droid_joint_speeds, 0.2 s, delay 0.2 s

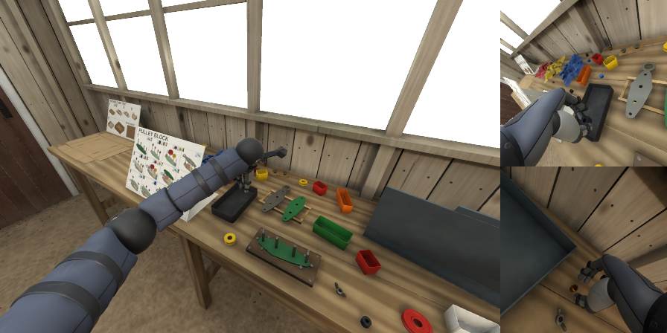R joints 40 85 -52 49 103 -41 -11, 436 -791 897, 0 1 -100, 86 -50 0, 25, tips 15 27 124, 24 67 126, 6 67 125, -10 40 66, -21 39 60. L joints 74 8 -61 74 30 -99 68, 662 31 1004, -1 0 -100, -94 -33 1, 12, tips 16 -33 125, 24 -59 125, 6 -62 125, -10 -41 57, -21 -40 52. Torso joints 682. Base. Head 1 32. Camera 140 2 1416, 85 2 -53, 2 -100 0

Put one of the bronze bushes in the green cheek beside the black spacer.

[0.01, -0.04, 0.01, -0.07, 0.01, -0.01, -0.05, 0.73, 0.000, 0.000, 0.000, 0.000, 0.000, 0.000, 0.000, 0.000, 0.000, 0.000, 0.000, 0.000, 0.000, 0.000, 0.000, 0.18, 0.16, -0.57, 0.74, 0.49, -0.09, 0.61, 1.00, 0.003, -0.011, 0.000, 0.000, 0.000, 0.000, 0.001, 0.007, -0.002, 0.000, 0.000, 0.000, 0.000, 0.000, 0.000, 0.005, 0.000, 0.000, 0.00, 0.00, 0.00]
